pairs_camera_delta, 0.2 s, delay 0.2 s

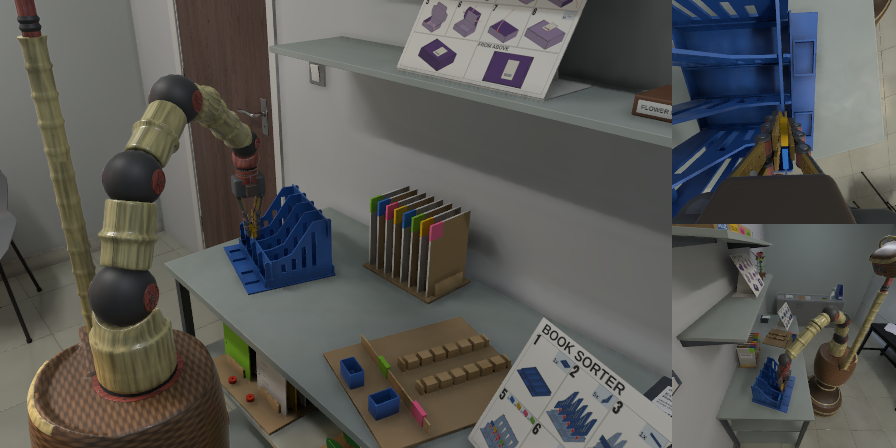R -255 18 1815, 2 90 44, -92 18 -34, 9. Base. Camera 917, -1 -90 -44

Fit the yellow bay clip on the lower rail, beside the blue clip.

position x=+1 y=+23 z=+10 rotation rx=+0.1 ry=+0.0 rz=+0.0 grip=-9 | base forward=+0 left=+0 turn_left=+0.0
